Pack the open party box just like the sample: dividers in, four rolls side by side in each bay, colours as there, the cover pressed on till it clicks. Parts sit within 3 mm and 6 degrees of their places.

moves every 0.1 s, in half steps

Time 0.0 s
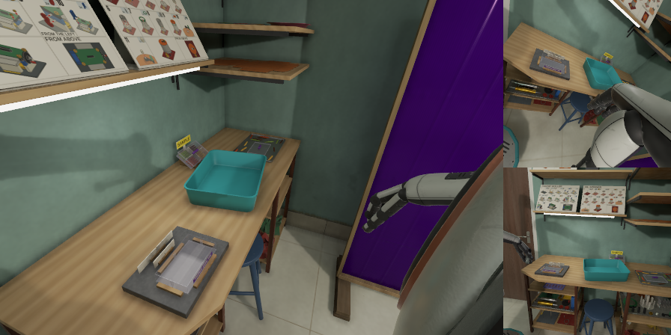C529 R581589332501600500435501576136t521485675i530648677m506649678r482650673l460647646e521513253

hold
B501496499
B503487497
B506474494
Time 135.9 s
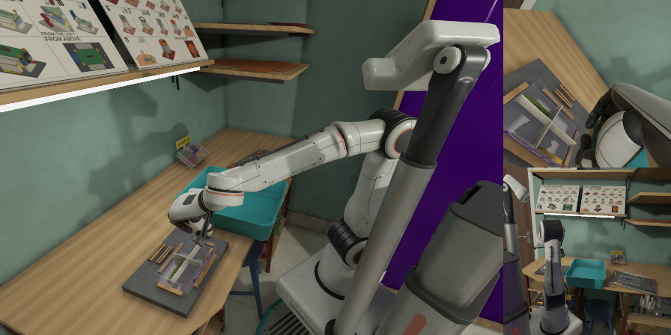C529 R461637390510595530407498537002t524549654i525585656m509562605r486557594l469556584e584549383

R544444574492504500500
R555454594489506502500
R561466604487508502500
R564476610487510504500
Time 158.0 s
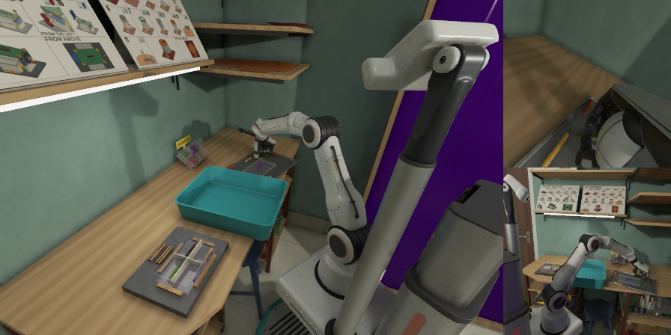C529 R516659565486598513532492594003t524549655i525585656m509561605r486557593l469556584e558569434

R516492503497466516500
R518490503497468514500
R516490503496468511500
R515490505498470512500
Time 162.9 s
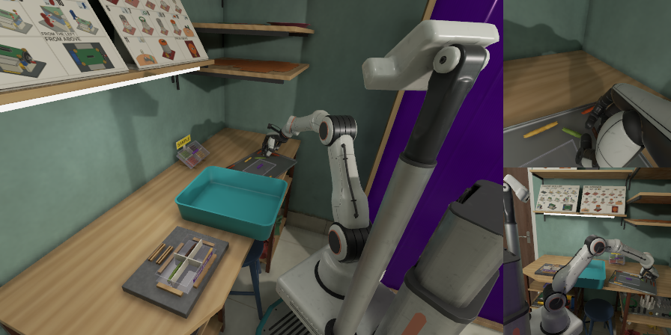C529 R524656565463593495487500599001t524550654i526583656m509561600r486557589l470557580e573569438

R500496498m500500503r500500503l500500502
Rm500501503r500500503l500499502
hold
R498504500500492500500l501499502
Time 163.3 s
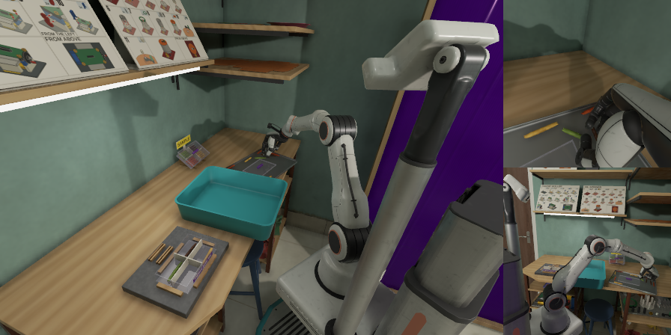C529 R524656565463593495486500599002t524549654i526584656m509562605r486557593l469556583e573569438

R496512501502482500500
R498520502502484500500
R500520500
R502516498
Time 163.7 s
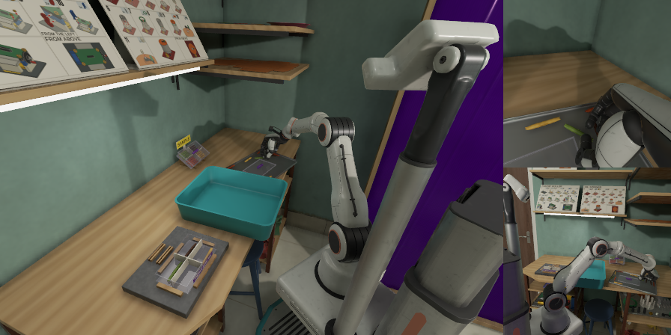C529 R524660565464593492477499597002t524549654i526584656m509562605r486557594l470555584e574571441

R500514498
R500510498500500500500
R500506498
hold
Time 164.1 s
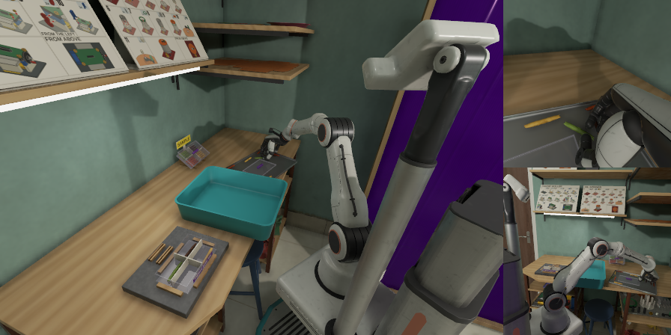C529 R524662565464593492477499597002t524549654i526584656m509562605r486557594l470555584e574572442

R501504496
Ri499500501
Rt500501500i500499501
Rt500505500i500496500
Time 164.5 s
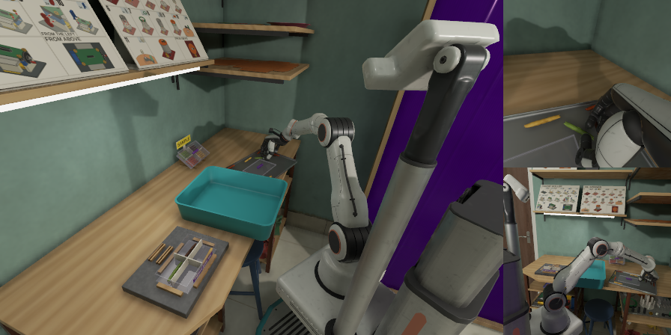C529 R524662565464593493477499597001t524550654i526584657m509562605r486557594l470555584e574572442

Ri501495500
Rt500504500i500495500
Rt500503500i500495500
Rt500503500i500495500
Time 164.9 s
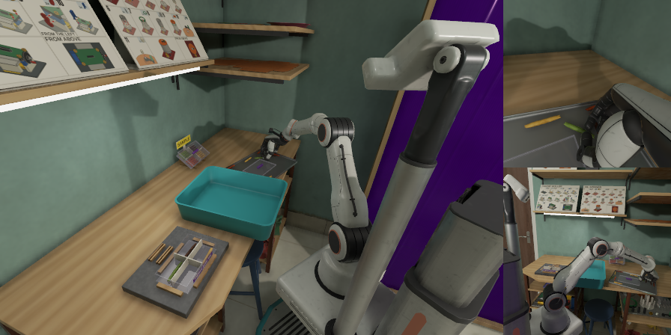C529 R524662565464593493477499597000t524554655i526579657m509562605r486557594l470555584e574572442

Rt500500499i500498499
Rt501502497i501497497m500500497r500500497l500500498
Rt501505496i501495496m500500495r500500496l501500496
Rt501506497r500500496l501501496
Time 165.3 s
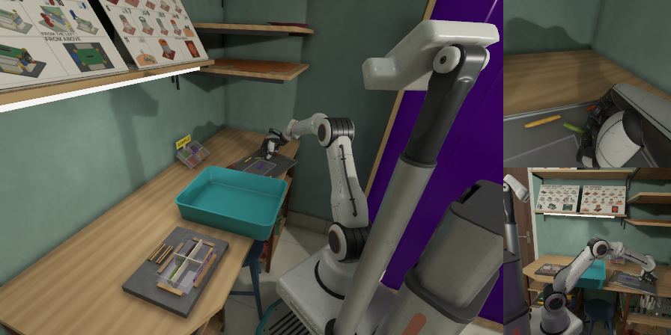C529 R524662565464593493477499597000t524553654i526578656m509562601r486557590l470556581e574572442

R500504498m500500495r500500496l501501496
Rm500500496r500500496l501501497
Rm500500496r500501496l500501497
Rm500500496r500501496l500501497
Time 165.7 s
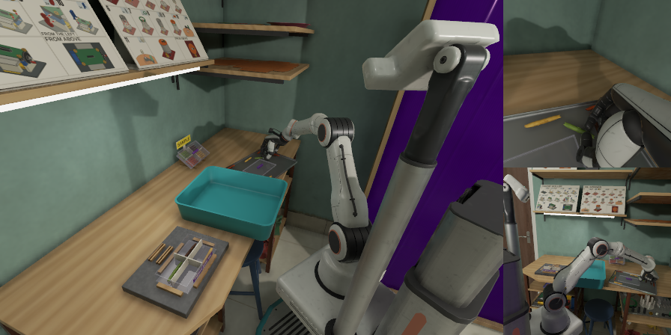C529 R524662565464593493477499597000t524553654i526578656m509562596r486557585l470557577e574572442

R503502496m500500496r499501496l500501497
R501496496m500500496r499501496l500501497
R500484492i501496498m500501496l500501497
R495468483r500502498l500501498
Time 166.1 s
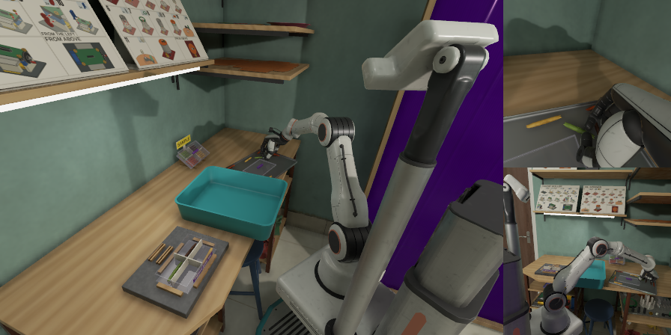C529 R524660564463593492477499597000t525553654i527579656m509563591r486558581l469559573e574571441

R491454472t500504498i500497499m500502498
R483446454500496498500t500502499i499499500m500501500r500502500l500500501
R474440436501492494500t501503499i500498500m500500502r500501501l501499502
R464440413500488490500i501497499
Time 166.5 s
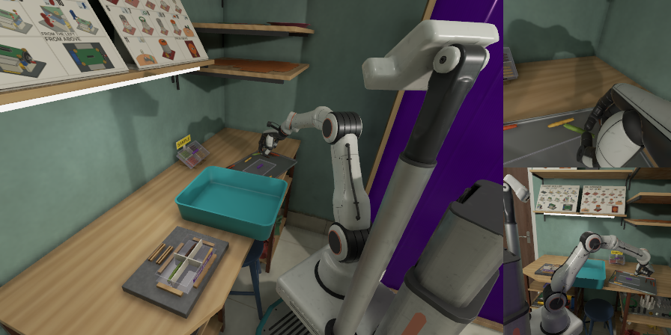C529 R519648553466594492474499597000t525554654i526579657m509564591r486560581l469558574e573564431

R457446398500486490500t501504498i501496498m500500501l501500500
R453454389502484488500t500504498m500500499r499501499l500501499
R452460384503482486500t500505498i500495497m500500498r499501498
R452466382501482486500i501495497
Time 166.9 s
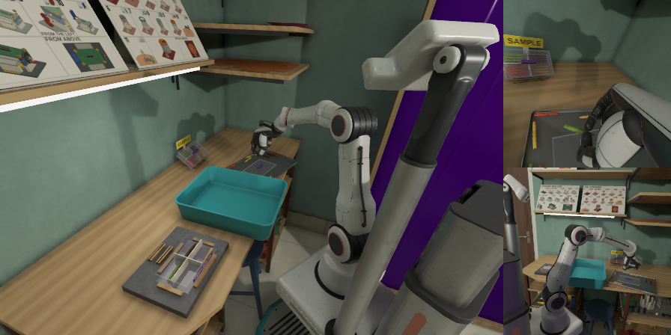C529 R509639529475597492463499593000t524554654i526579657m509564590r485561580l469559573e573555413

R452466380501480486500t501506498i501494497l500500499
R452468382503480486500
R450470380503480486500
R453476379505478487500
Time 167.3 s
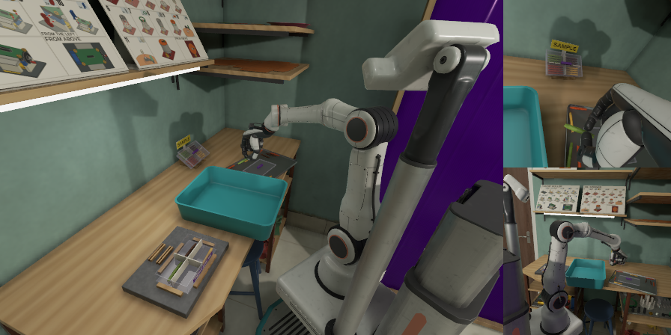C529 R499633504487599493451499587000t525554655i526579657m509564590r485561580l468559572e577550395

R451478376505478487500
R452478380505478487500
R450480380505478485500
R451484376507478485500
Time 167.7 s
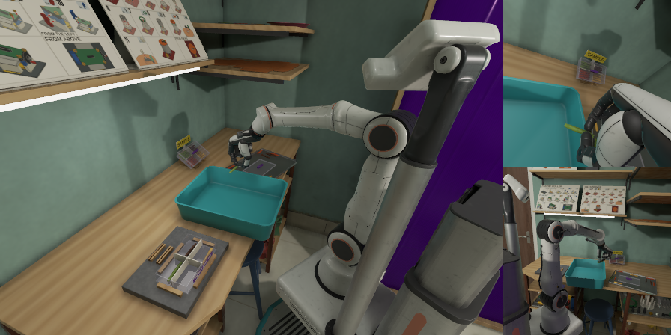C529 R489629478498600499438500578000t525554655i526579657m509564590r485561580l468559572e584549382

R451488376507478487500
R451490378507478487500
R451492378507478487500
R452494374508478489500
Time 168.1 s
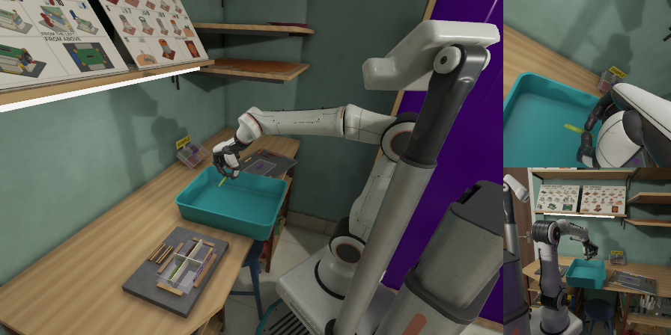C529 R478627452507599507426500568000t525554655i526579657m509564590r485561580l468559572e591550378

R453498377508478489500
R451500376508478489500
R451502376508480491500
R453506377510480492500
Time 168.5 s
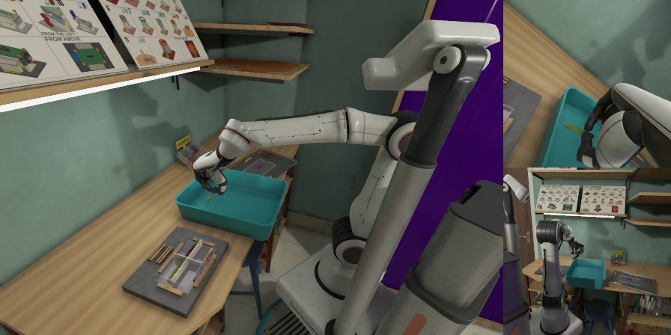C529 R468627425513598518417500556000t525554655i526579657m509564590r485561580l468559572e592550381

R455508377510480492500
R453512377508480491500
R453512379507480493500
R455516379509482494500
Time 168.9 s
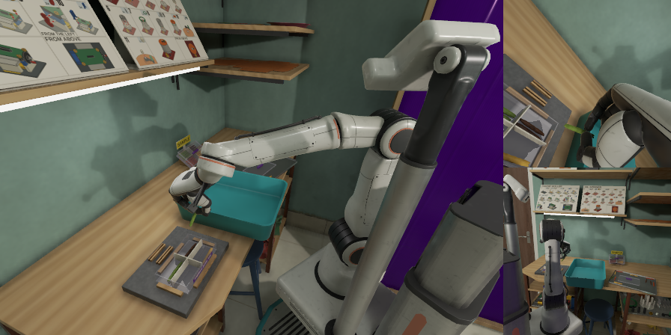C529 R458629399515595529410501543000t525554655i526579657m509564590r485561580l468559572e583549383

R456518381509484494500
R459520388507486495500
R463520401505488497500
R471522421502490498500
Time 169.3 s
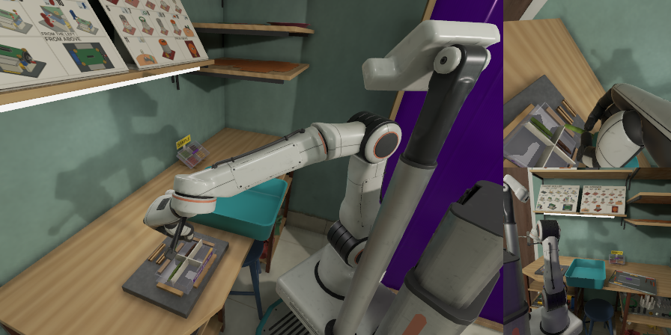C529 R449633377515592537406501535000t525554655i526579657m509564590r485561580l468559572e569550379

R479524443
R487524463
R492522478
R496514491t500505497i501495498
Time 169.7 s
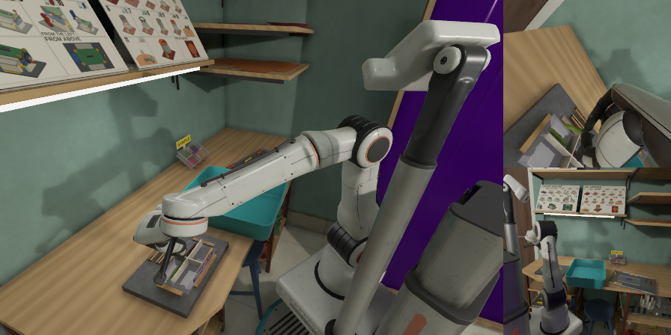C529 R446638369515592537406502534000t525554655i526579657m509564590r485561580l468559572e563552375

Rt500503498i501497499
R502498500m500500502r500499502l501499502
Rm500499503r500499503l501499503
Rm500499504r500499503
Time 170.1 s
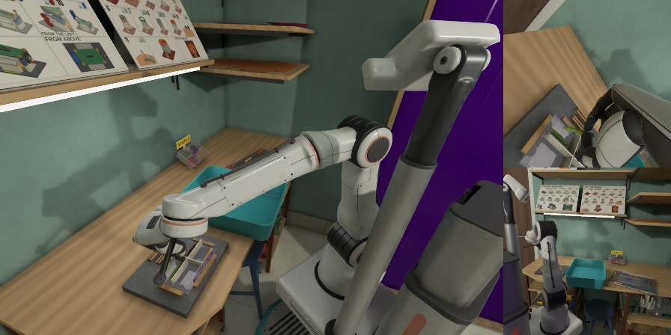C529 R446639369515592536406502534000t524554654i526579657m509563592r486560582l469558575e563552375

Rl501499502
R502498502
R503500505
hold
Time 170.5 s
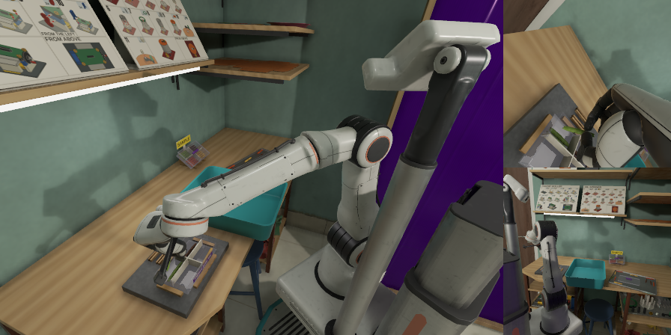C529 R446639370515592536406502534000t524554654i526579657m509562594r486560584l469557576e563552375

hold
hold
R502498502489502506500
R503498505477502512500
R503498507471502515500i500497498m500500501r500500501
